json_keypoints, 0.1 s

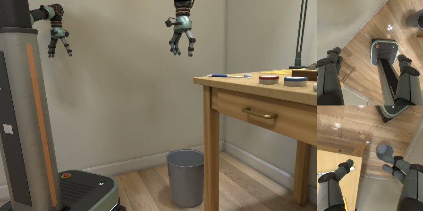R 293 -509 863, -4 2 -100, 52 86 0, 67, tips 0 -49 146, 12 35 137, -12 35 137. L 329 237 895, 0 0 -100, 0 -100 0, 126, tips 0 75 145, 12 -74 147, -12 -74 147. Camera -653 -830 855, 88 42 -21, 42 -91 -5
{"right": {"points": [298.5, -511.2, 983.3, 271.0, -545.8, 863.7, 315.9, -471.7, 863.3], "thumb": [0.0, -48.7, 145.8], "index": [11.5, 35.0, 137.1], "middle": [-11.5, 35.0, 137.1]}, "left": {"points": [329.5, 236.4, 1015.2, 329.3, 163.6, 895.1, 329.3, 309.7, 895.4], "thumb": [0.0, 75.2, 145.4], "index": [11.5, -74.1, 146.5], "middle": [-11.5, -74.1, 146.5]}}

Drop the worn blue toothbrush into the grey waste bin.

{"right": {"points": [297.8, -532.1, 974.2, 270.4, -556.5, 854.7, 315.5, -503.1, 853.9], "thumb": [0.0, -39.6, 138.1], "index": [11.5, 25.2, 130.7], "middle": [-11.5, 25.2, 130.7]}, "left": {"points": [329.5, 236.7, 1015.1, 329.4, 163.8, 895.0, 329.4, 309.9, 895.1]}}
